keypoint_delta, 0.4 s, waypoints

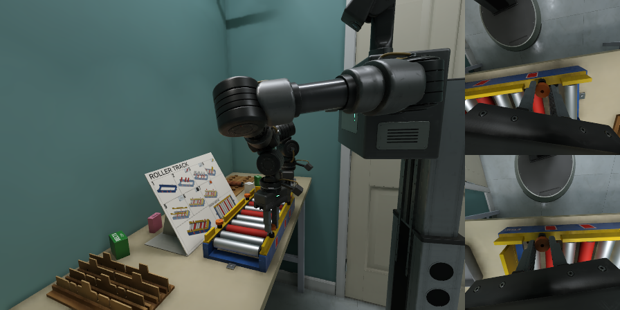R 218 360 937, 0 100 0, -24 0 -97, 27. L 107 360 684, 0 100 0, -73 0 -69, 26. Base. Camera 452, -1 18 98, 100 5 0

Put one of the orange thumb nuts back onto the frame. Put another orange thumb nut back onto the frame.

R500507500506501491493501508 L500507500499501509501501488 B500500500
